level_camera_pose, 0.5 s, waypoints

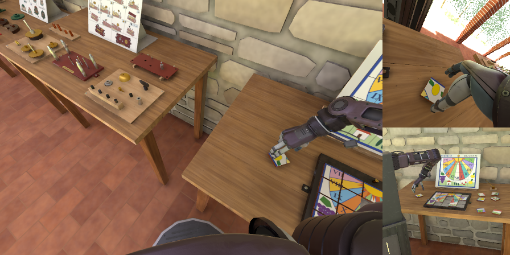R 322 535 263, 0 100 0, -97 0 -23, 75, tips 13 -4 105, 20 83 106, 5 83 105, -8 34 55, -18 33 50. Base. Camera 1433, 0 83 56, 100 0 0
R581634316500600500403500477075t500500500i500500500m500500500r500500500l500500500 B500500500

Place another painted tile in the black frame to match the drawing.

R580636316500600500404500472075r500500499
